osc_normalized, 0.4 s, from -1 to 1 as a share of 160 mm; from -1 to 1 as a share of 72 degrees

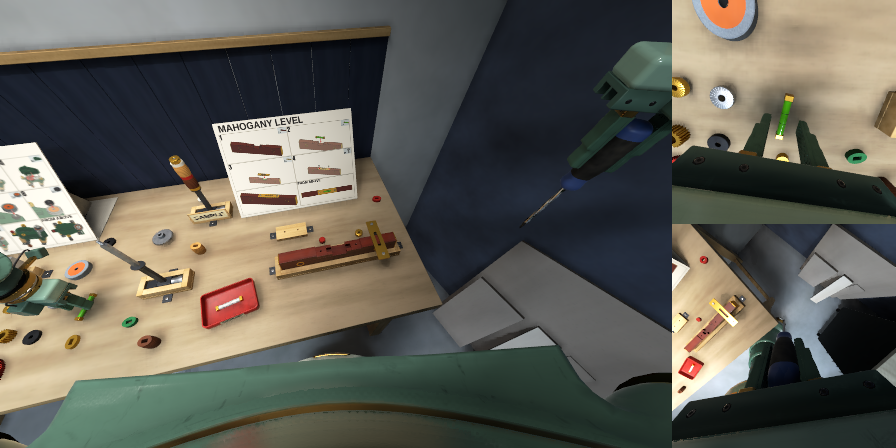R 334 -372 432, 0 -2 -100, -30 -95 2, 29. L 318 657 31, 0 0 -100, -2 -100 0, 36. Base. Head -4 54. Camera 108 -4 628, 58 -4 -81, -6 -100 0

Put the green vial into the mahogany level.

[0.000, 0.000, 0.000, 0.000, 0.000, 0.000, 1.00, 0.001, 0.000, -0.022, 0.000, 0.000, 0.000, 0.34, 0.000, 0.000, 0.000, 0.000, 0.000]
